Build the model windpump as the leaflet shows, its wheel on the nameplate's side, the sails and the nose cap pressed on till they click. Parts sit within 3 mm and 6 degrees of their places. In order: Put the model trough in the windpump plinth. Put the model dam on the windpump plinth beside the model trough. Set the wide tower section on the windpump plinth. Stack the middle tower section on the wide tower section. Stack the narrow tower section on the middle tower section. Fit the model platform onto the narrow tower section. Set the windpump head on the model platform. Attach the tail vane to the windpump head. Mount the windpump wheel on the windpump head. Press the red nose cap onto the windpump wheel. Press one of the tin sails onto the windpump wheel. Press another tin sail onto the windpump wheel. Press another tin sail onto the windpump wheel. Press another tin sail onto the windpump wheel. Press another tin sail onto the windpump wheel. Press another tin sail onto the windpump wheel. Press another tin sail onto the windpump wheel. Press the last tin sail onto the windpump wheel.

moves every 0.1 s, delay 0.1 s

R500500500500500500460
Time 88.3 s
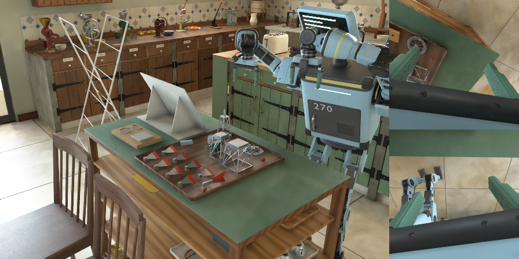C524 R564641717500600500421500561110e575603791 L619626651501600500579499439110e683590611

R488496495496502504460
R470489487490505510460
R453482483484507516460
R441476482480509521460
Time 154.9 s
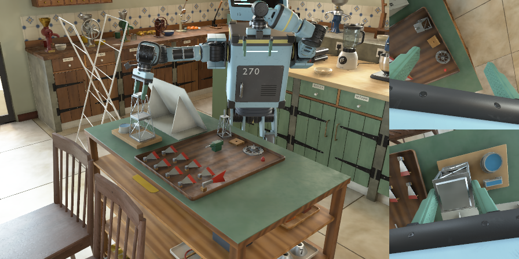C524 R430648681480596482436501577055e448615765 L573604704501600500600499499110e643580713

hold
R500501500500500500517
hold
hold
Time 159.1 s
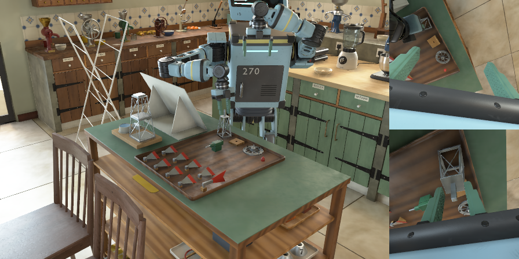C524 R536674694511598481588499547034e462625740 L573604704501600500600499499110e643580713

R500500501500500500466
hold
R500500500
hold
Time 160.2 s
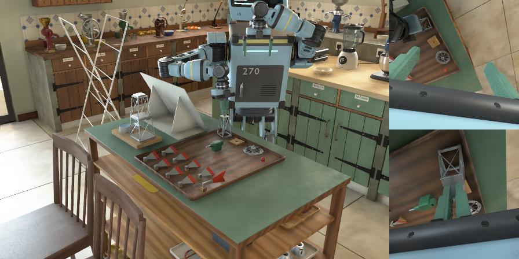C524 R536671694511598481588500547007e462624740 L573604704501600500600499499110e643580713

R491454489501510508500
R482450478500517512500
R471452469499522514500e515466483
R461458465498524514500e511456491
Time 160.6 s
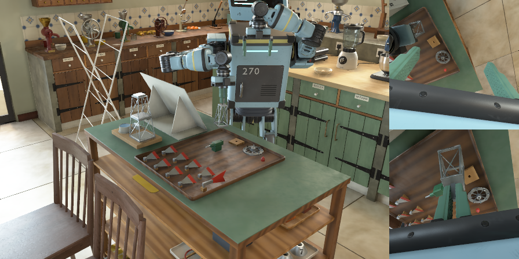C524 R530653688495598481595511530007e467613733 L573604704501600500600499499110e643580713

R454462465497523513500e507454499
R450464468496522511500e504458505
R447466471495521509500e502466508
R444467476494520506500e498475511
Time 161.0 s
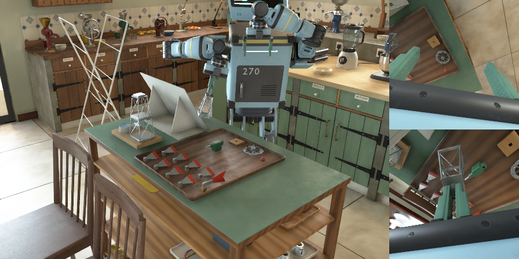C524 R510637674472595483596527497007e469595734 L573604704501600500600499499110e643580713

R443468481494519505500e496483511
R442469486494518503500e494489511
R441469490494517501500e493492512
R441468495494517500500
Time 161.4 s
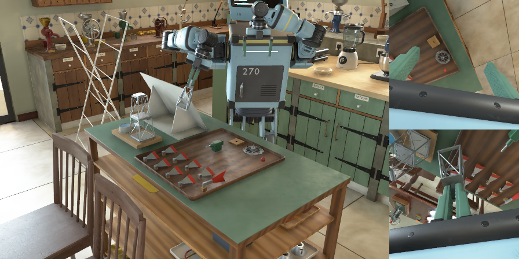C524 R486623666463592485590531469007e467590739 L573604704501600500600499499110e643581713

R442469500494516498500
R443471505494515496500
R443471508494514495500
R443472513495514494500
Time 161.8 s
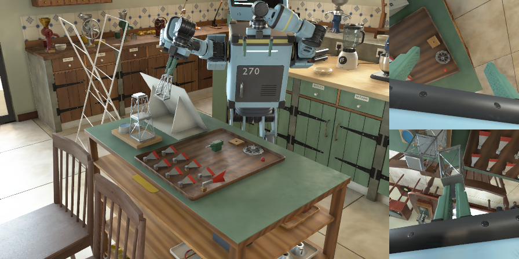C524 R465612666464592486582524449007e465588743 L573604704501600500600499499110e643580713

R444474518495514492500
R447481524495515489500
R451491527496514487500
R465508521498511489500
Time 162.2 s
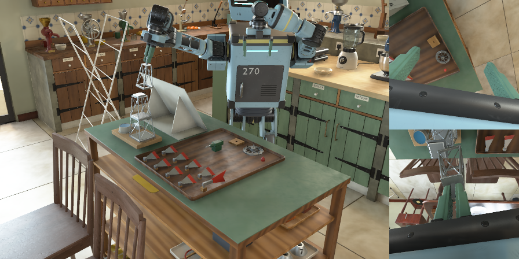C524 R438601675476596486570507429007e461587749 L573604704501600500600499499110e643580713

R481520513499507493500
R493517505500503497500
hold
R502500500500500500500
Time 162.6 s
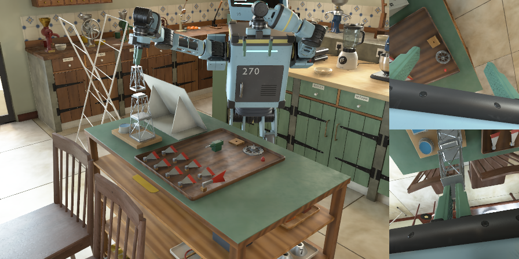C524 R430607680484598486564500423007e458590752 L573604704501600500600499499110e643580713

hold
R500500500
R500501500
R501505502500499499500
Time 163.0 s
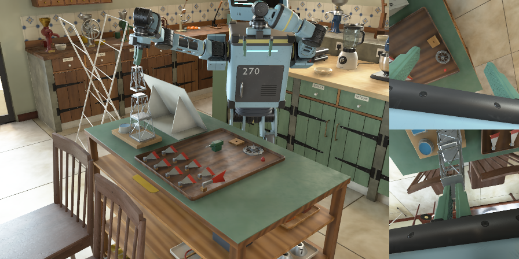C524 R431607680484598486563500423007e458590752 L573604704501600500600499499110e643580713

R501510504499499498500
R501512504499499498500
R501512503
R500510501
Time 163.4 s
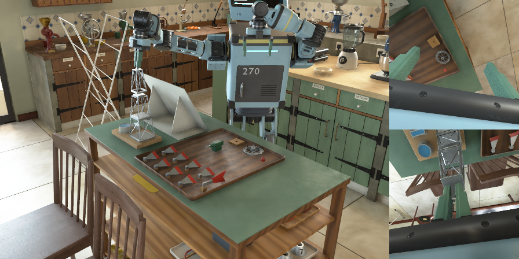C524 R431611681486598485565498424007e455594755 L573604704501600500600499499110e643580713

R500508500
R500506500
R500506500
R500505500
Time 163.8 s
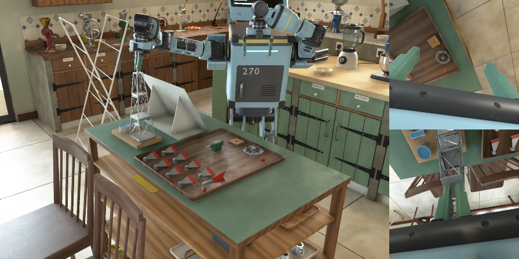C524 R431614681486598485564498424007e454595756 L573604704501600500600499499110e643580713

hold
hold
hold
R500502500500500499515
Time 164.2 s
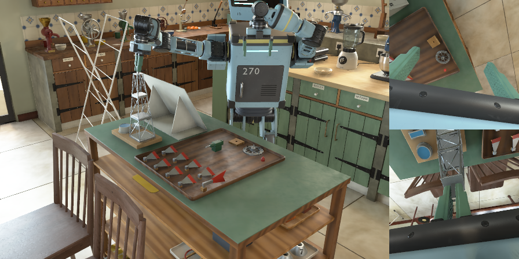C524 R431615681486598485565498424007e454595757 L573604704501600500600499499110e643580713

hold
hold
R500500500500500500500
R500499500
hold
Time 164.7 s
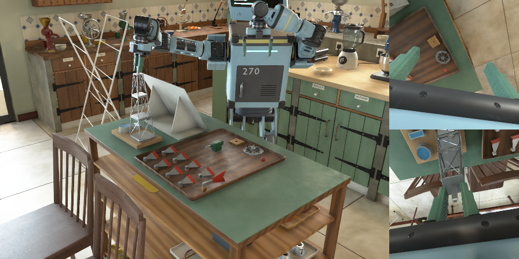C524 R431615681486598485565498424022e454596757 L573604704501600500600499499110e643580713

hold
hold
R501489501
R504478503500499500500e504487498
R510473503500493501500
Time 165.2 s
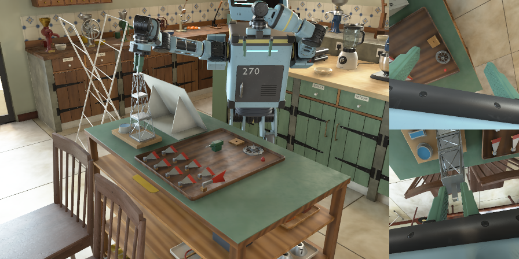C524 R431614682486598485564498424022e454595756 L573604704501600500600499499110e643580713

R515477502499486503540
R526492497499477505540
R536512492500469508540
R543527488500465509534
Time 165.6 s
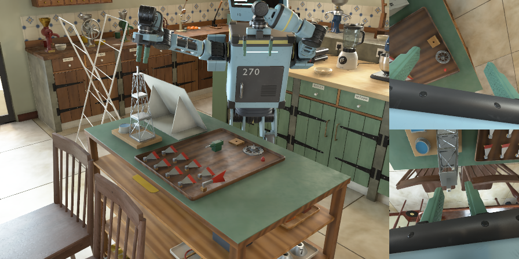C524 R440606682485597480582501443051e454593758 L573604704501600500600499499110e643581713

R548533487500465509500
R551537487502465509500
R552538487503466510500e500507497
R552539488503466510500e502505493
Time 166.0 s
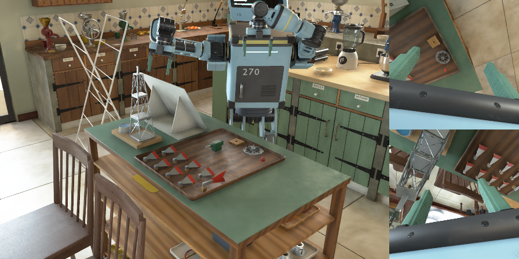C524 R461620676482595473598516491077e452598759 L573604704501600500600499499110e643581713

R553539488503466510500e504504489
R553542490505467511500e507505482
R553538490505467511500e510501479
R553537492506467511500e513501475
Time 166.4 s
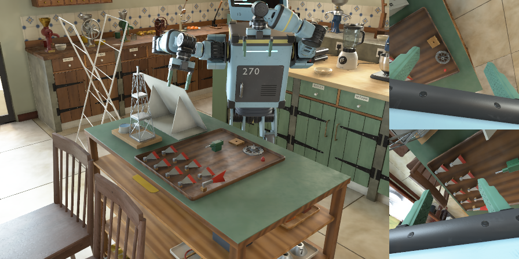C524 R483637672481593469587531539077e455599752 L573604704501600500600499499110e643580713

R554537494507466511500
R554537496508466511500
R553536498508467511500
R553536500508467510500
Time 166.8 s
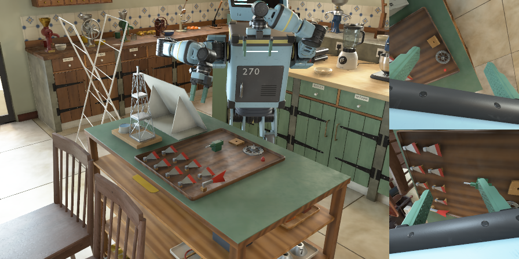C524 R506653669480593469550537578077e464601738 L573604704501600500600499499110e643580713

R553535502509467510500e529503468
R551535504509467510500e532503469
R550535506510466509500
R548537509511466508500
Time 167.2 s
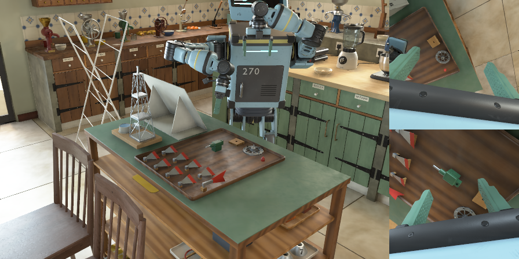C524 R529668670481594471500529596077e477603725 L573604704501600500600499499110e643580713

R545537510511467508500
R541537511511467508500
R535536511511469507500
R524532508509475504500
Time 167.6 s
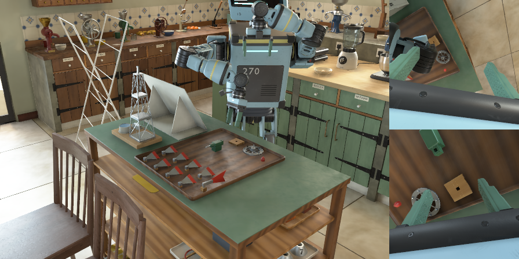C524 R548684675481596478451510587077e492610715 L573604704501600500600499499110e643580713

R513526504507483502500
R505514502503491501500
R501505501
hold
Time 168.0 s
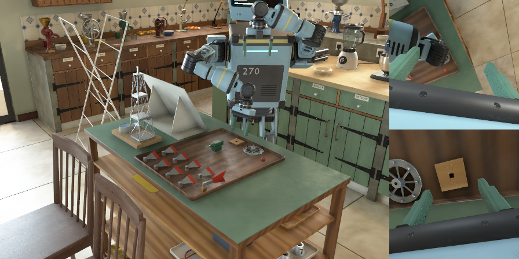C524 R553693677483597482433502574077e495613713 L573604704501600500600499499110e643580713

hold
R494511492501501501500
R489523486e504510498
R490527488
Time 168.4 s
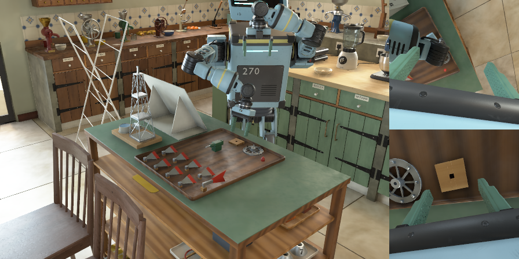C524 R551696675482597483434501575077e496616713 L573604704501600500600499499110e643580713

R494521493
R498512498
R499504500
hold
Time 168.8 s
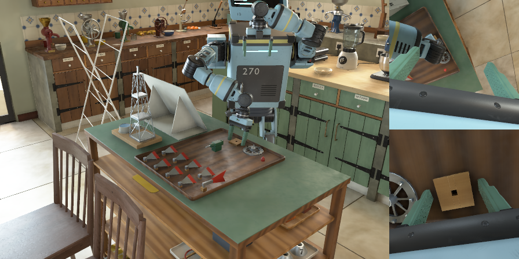C524 R549704672482597483434501575077e497619713 L573604704501600500600499499110e643580713

R500501500500500500460
R500501500500500500460
R500500500500500500460
R500500500500500500460
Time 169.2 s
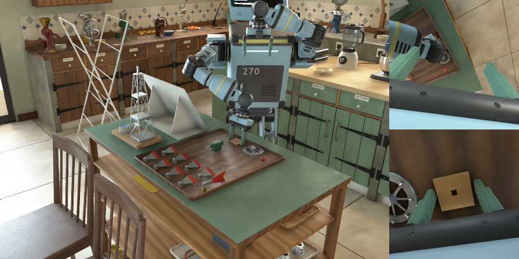C524 R549704672482597483434501575058e497619713 L573604704501600500600499499110e643580713

R500500500500500500490
R500500500500500500490
R500500500500500500490
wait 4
R500491500
